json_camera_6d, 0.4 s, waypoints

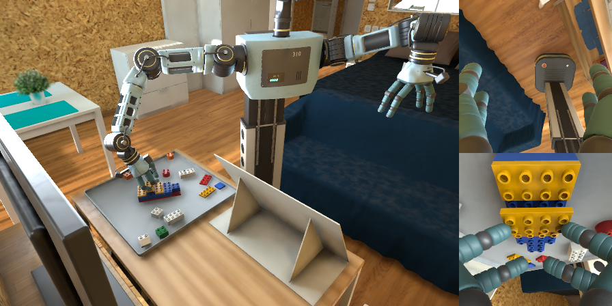R -286 118 1115, 44 70 57, -27 -51 82, 47, tips 19 -30 114, 19 32 116, -19 15 108, -19 -15 108. L 519 -133 854, 2 85 52, -97 14 -19, 112, tips 19 66 131, 19 -66 131, -19 -66 131, -19 66 131. Base. Camera 733, -2 -85 -52
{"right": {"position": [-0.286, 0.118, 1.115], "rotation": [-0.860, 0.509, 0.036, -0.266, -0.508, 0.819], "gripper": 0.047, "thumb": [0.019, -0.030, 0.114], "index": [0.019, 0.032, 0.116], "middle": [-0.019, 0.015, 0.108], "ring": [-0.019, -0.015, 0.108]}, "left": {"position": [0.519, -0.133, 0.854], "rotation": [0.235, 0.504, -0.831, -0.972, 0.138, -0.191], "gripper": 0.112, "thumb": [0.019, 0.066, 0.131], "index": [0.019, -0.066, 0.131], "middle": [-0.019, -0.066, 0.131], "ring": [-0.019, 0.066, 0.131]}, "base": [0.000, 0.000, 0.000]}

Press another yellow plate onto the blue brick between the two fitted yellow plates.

{"right": {"position": [-0.286, 0.124, 1.119], "rotation": [-0.858, 0.512, 0.039, -0.266, -0.509, 0.819], "gripper": 0.032, "thumb": [0.019, -0.021, 0.110], "index": [0.019, 0.015, 0.108], "middle": [-0.019, 0.018, 0.109], "ring": [-0.019, -0.018, 0.109]}, "left": {"position": [0.519, -0.132, 0.853], "rotation": [0.235, 0.503, -0.832, -0.972, 0.137, -0.191], "gripper": 0.112, "thumb": [0.019, 0.066, 0.131], "index": [0.019, -0.066, 0.131], "middle": [-0.019, -0.066, 0.131], "ring": [-0.019, 0.066, 0.131]}, "base": [0.000, 0.000, 0.000]}
